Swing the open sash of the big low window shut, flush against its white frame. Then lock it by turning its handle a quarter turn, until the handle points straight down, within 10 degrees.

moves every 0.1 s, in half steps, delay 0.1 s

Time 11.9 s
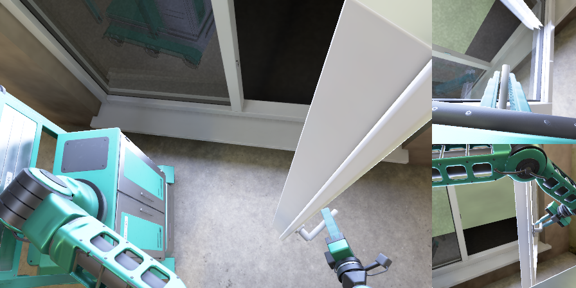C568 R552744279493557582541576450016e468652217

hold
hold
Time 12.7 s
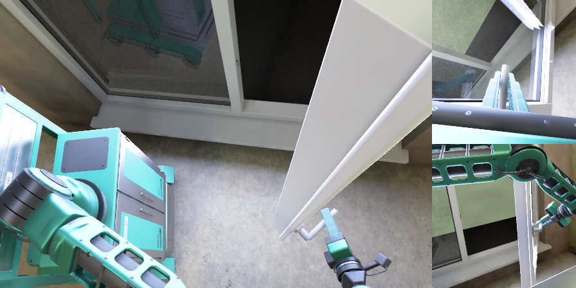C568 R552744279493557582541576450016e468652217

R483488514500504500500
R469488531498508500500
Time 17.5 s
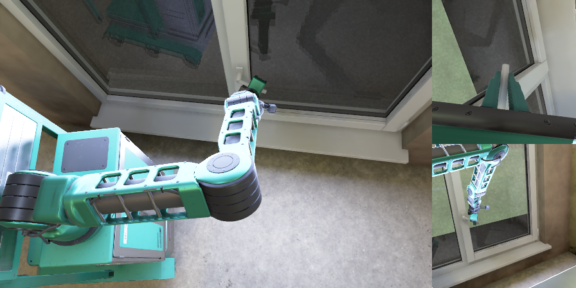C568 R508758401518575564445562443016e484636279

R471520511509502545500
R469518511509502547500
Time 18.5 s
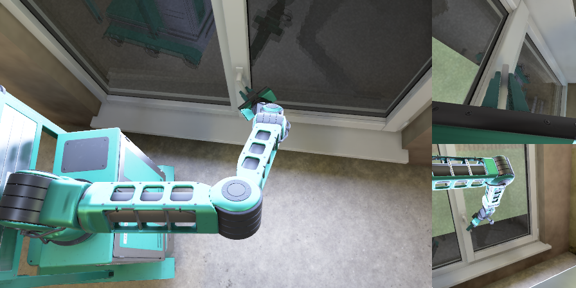C568 R493765404468560573416517449016e486661273

R467498510508502541500
R471498509506502538500
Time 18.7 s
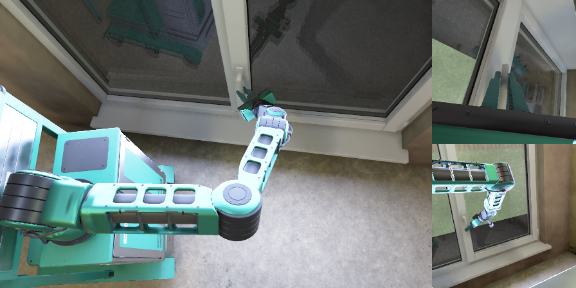C568 R490766404460554574414507449016e485667272

R477496509505502530500
R483496508505502524500
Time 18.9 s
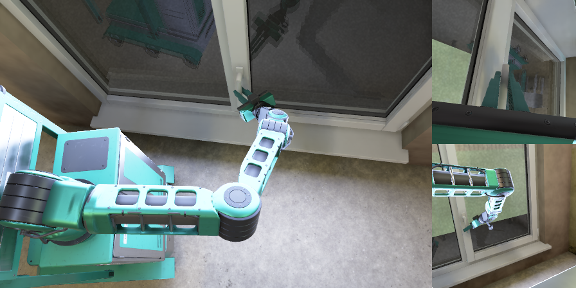C568 R488765405455548575414500449016e485673272

R483496508504500522500
R481496506503498524500
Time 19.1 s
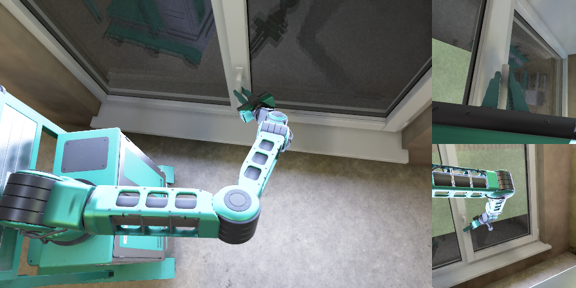C568 R488765405457547577413499451016e484675271

R479496506
hold
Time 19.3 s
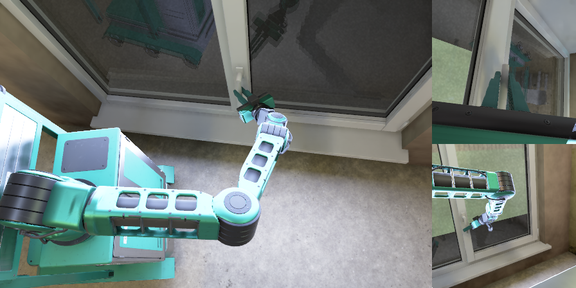C568 R488765405457546578412499452016e484676270

hold
R486496502499496510519
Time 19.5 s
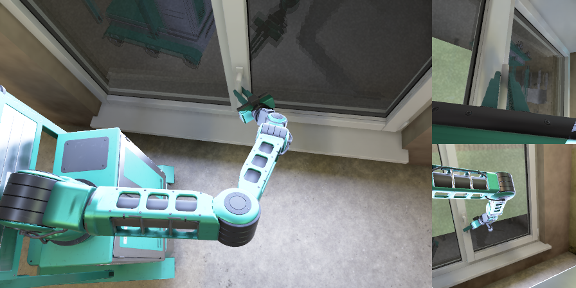C568 R488765405457545578412498452017e484676270

R494494499498500500500
R495492494498502500500
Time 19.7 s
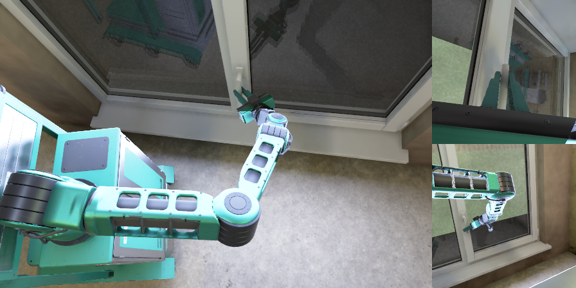C568 R488765405457545578412500452016e484676270

R499490490
R506492479496500500500
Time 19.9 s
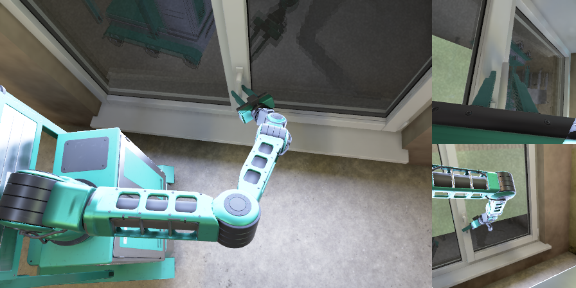C568 R487764404457545578412500452036e484676269

R509488471496500500540
R513480450496500498540
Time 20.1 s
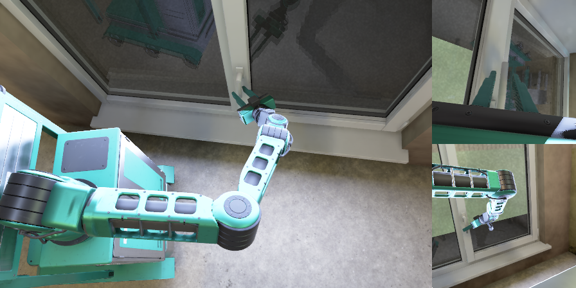C568 R489763402457546578412500452051e484675268

R513478432494500497540
R512480420489500495540
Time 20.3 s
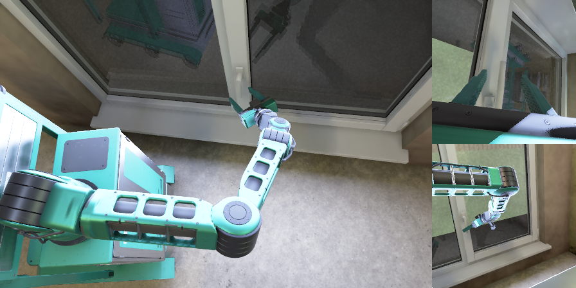C568 R490761396458548577412499453076e484671264

R507482417487500495540
R502488425489498495540
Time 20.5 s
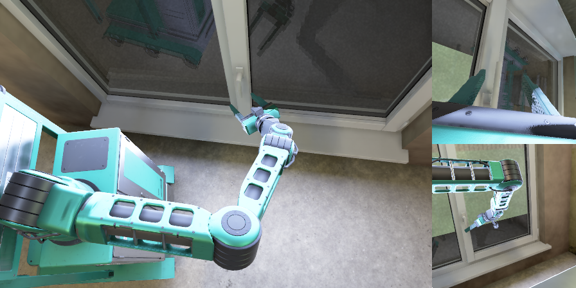C568 R491759387459552575412499453097e484666258

R500494440489498495515
R496496466
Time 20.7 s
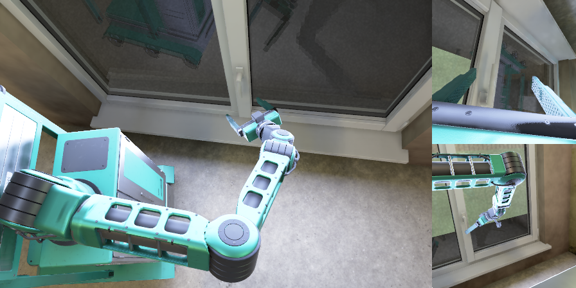C568 R492759379460556573412499452127e483660252

R499496488498500498500
hold
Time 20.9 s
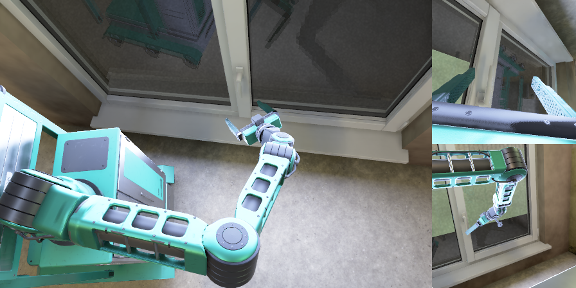C568 R492758377460557572412499453127e482657250

hold
hold
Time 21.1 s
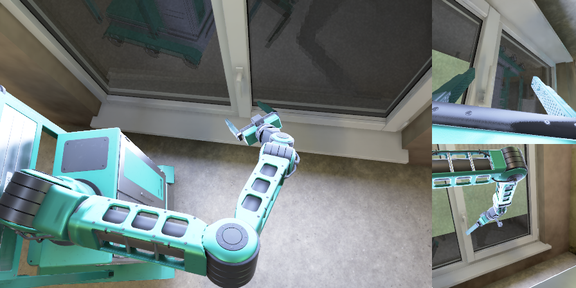C568 R492758377461557572412499453127e482656250

hold
R498500502
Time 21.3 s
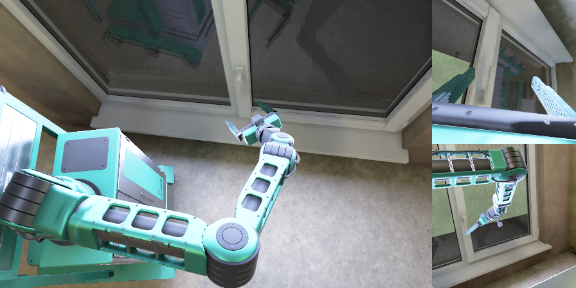C568 R492758377461557572412499452127e482656250

R498502502
hold
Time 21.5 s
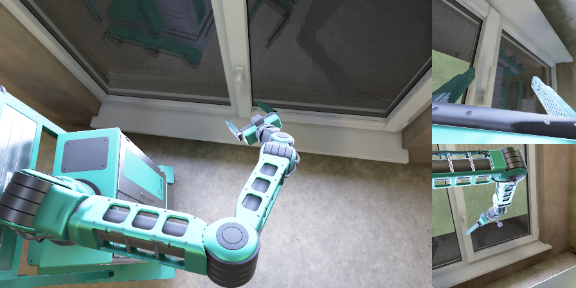C568 R492758377461557572412499452127e483657250

hold
hold
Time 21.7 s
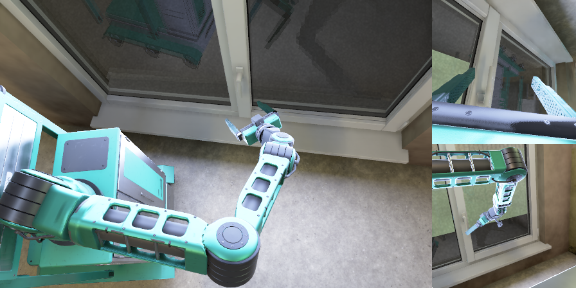C568 R492759377460557572412499452127e483657251

hold
hold
